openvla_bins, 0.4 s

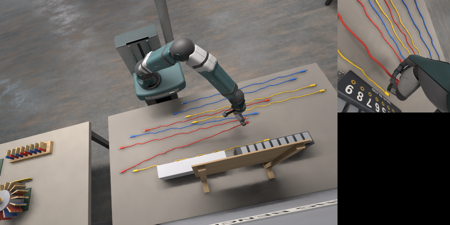R 424 71 1080, 49 84 22, 9 -30 95, 0, tips 17 38 107, 19 54 108, 7 45 63. Base. Camera 2004, -18 -42 -89

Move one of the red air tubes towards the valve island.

162 132 148 128 116 123 1 128 128 128 128 128 128 128 128 129 128 128 128
